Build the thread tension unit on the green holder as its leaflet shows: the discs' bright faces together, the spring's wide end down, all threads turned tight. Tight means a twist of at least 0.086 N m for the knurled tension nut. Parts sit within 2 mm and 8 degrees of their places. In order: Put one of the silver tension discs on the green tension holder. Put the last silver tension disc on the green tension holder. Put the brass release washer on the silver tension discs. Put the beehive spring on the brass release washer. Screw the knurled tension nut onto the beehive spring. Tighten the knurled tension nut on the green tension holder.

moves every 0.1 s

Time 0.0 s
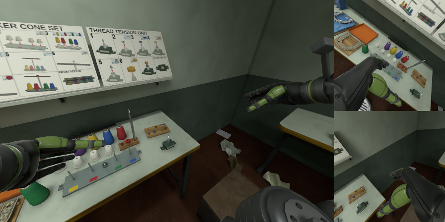C531 R571546345434567535549502587096t515488623i521606624m504606625r487607622l472604602e616565254 L443555302543558570590464475096t515512623i521394624m504394625r487393622l472396602e379533233

R499499500 L499500500
B505500500
B518500500
B533500500
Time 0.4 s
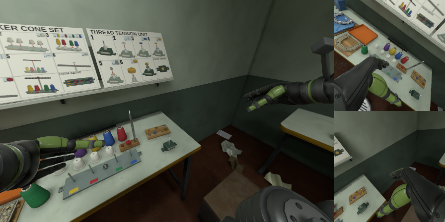C530 R571546346434566536549501587096t515488623i521606624m504606625r487607622l472604602e615566255 L443555303542558570590465475096t515512623i521394624m504394625r487393622l472396602e378533234

B541500500
B541500501
B531500501
B514500500
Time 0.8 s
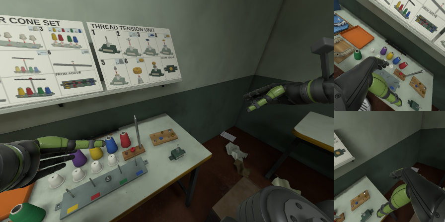C531 R571547345434567535549502587096t515488623i521606624m504606625r487607622l472604602e618565252 L443556302543558569590463475096t515512623i521394624m504394625r487393622l472396602e380533230

hold
hold
L500498498
hold
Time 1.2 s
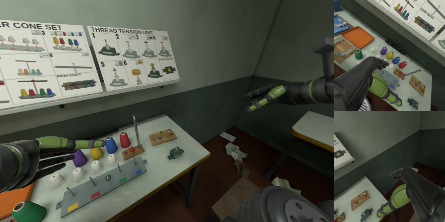C531 R571546345434566536549502587096t515488623i521606624m504606625r487607622l472604602e615566255 L443555303542558570590465475096t515512623i521394624m504394625r487393622l472396602e378533234

hold
hold
hold
hold
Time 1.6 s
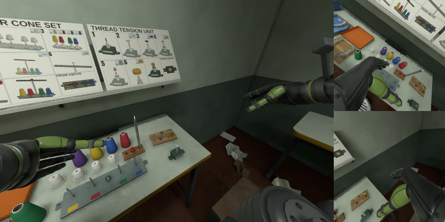C531 R571546345434567535549502587096t515488623i521606624m504606625r487607622l472604602e616565254 L443555302542558570590464475096t515512623i521394624m504394625r487393622l472396602e379533233

hold
hold
Ri499500500m500495500r500499500
Ri497500500m500471496r500482501l500495503
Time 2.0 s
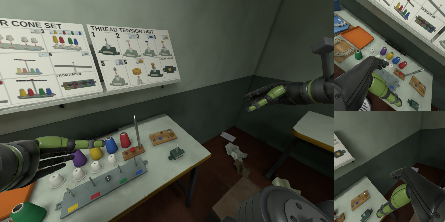C531 R571546345434566535549502587096t515488623i521606624m504605625r487606622l472604602e616565254 L443555302542558570590464475096t515512623i521394624m504394625r487393622l472396602e379533233

Ri495500500m501447477r501452490l503467506
Ri495500500m502447460r502438461l507440489
Rm502469455r502456449l507443460
Rm501489471l502471455
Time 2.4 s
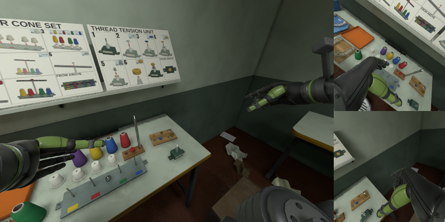C531 R571546345434566535549502587072t515488623i515605624m506544581r489541579l478539580e616565254 L443555302542558570590464475096t515512623i521394624m504394625r487393622l472396602e379533233

Rm500499489r501498481
Rm500499497l501501489
Rr500500495l501500495
R496501502501497499500t500510501i500484501
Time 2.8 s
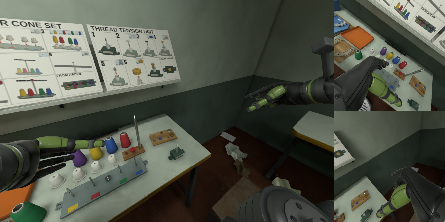C531 R571546345434567535548502588071t515488623i515605624m506543575r490540567l479539560e616565254 L443555302542558570590464475096t515512623i521394624m504394625r487393622l472396602e379533233

R492505506502492496500t500512501i500483498
R487511512503488494500t500513501i500485495
R480518519503485493500t500510497i501487483
R474522525504483492500t500511490i501489485
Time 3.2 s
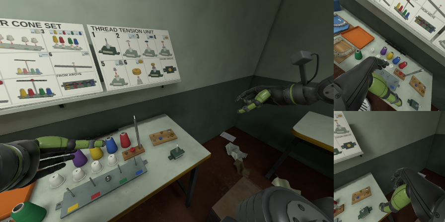C531 R564553351435571525529494595042t515505623i516580613m506543574r490540566l479539559e616567260 L443555302542558570590464475096t515512623i521394624m504394625r487393622l472396602e379533233

R469525528504482491500t500513483i501490490
R467526529504482492500i501491498
R467526530505482492500t501511491i501495500
R466526530505482492500t500506498i500499499
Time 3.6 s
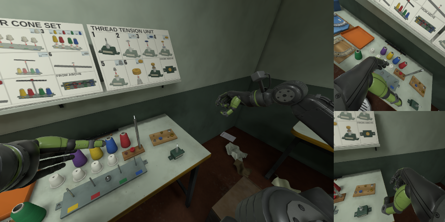C531 R550565364439579511500486599023t516519607i517571608m506543574r490540566l479539559e616566273 L443555302542558570590464475096t515512623i521394624m504394625r487393622l472396602e379533233

R466527530505482491500t500502499i500498499m500500498r500500499l500500499
R466527530505483491500t501503499i500498500m500501500r500500501l501500500
R466526530505483492500t501503499
R467526530504482492500m500500501r500500501l500500501
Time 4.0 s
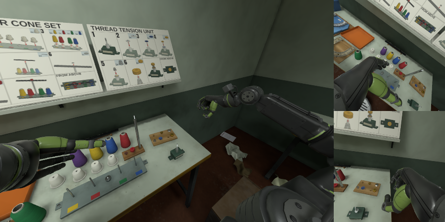C531 R536578376448586501471481594019t517523606i517569608m506544574r490540566l479539559e612563290 L443555302542558570590464475096t515512623i521394624m504394625r487393622l472396602e379533232

R467526530504482492500t499500500i500499500
R466527529505483492500t500501500i500498499m500500498r500500498l500500498
R467528528505483492500i500499500m500500499r500500499l500500499
R467528528505482492500i500501500m500500501l501500500
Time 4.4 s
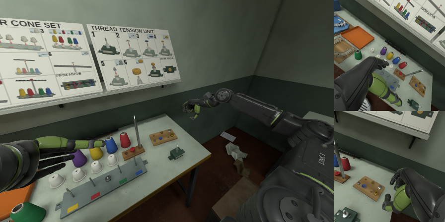C531 R522591389460592494444481581017t517524606i517568607m506544573r490540565l479539559e603560310 L443555302542558570590464475096t515512623i521394624m504394625r487393622l472396602e379533232

R467529528505482492500m500500501r500500501l500500501
R468531527505483491500m500500501
R469532525505483491500e460502536
R471533524505482492500e455504534
